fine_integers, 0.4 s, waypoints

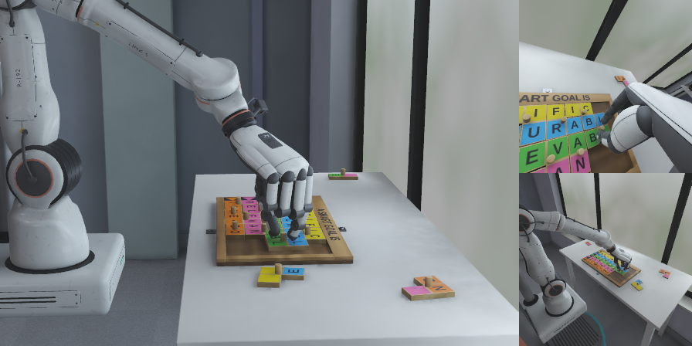R 510 -111 42, 2 2 -100, 75 -66 0, 6, tips 20 47 176, 22 86 178, 9 64 94, -14 59 84, -31 57 76. Base. Camera 384 -1474 448, 6 97 -22, 100 -6 0
51017,-11112,4165,-28511,-12994,-389,635,1965,4704,17623,2209,8558,17779,942,6381,9438,-1403,5867,8376,-3095,5737,7604,0,0,0

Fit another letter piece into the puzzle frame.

50950,-11087,4820,-28511,-12993,-387,688,2111,4624,17626,2181,8633,17780,930,6224,10286,-1401,5814,8927,-3005,5674,8024,-6,14,0
